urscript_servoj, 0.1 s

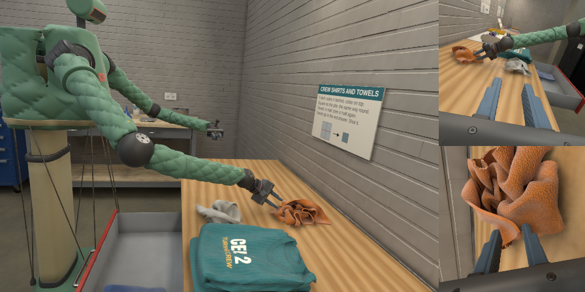R joints 47 42 -68 71 15 -29 -48, 1008 -394 849, 82 0 -58, -55 -31 -78, 30. L joints 39 46 -54 87 147 -56 -96, 791 166 1029, 3 -100 -7, -100 -3 0, 30. Torso joints 872. Base. Camera 542 -1461 1387, 16 96 -24, 99 -14 7
servoj([0.8247, 0.7280, -1.1794, 1.2323, 0.2553, -0.5142, -0.8303]) # right
rq_move(186) # right
servoj([0.6868, 0.7997, -0.9510, 1.5164, 2.5648, -0.9772, -1.6690]) # left
rq_move(186) # left
set_torso([0.872])
set_base([0.000, 0.000, 0.0000])

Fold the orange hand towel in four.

servoj([0.8355, 0.7093, -1.1852, 1.1964, 0.2642, -0.5007, -0.8402]) # right
set_base([0.000, 0.000, -0.0001])
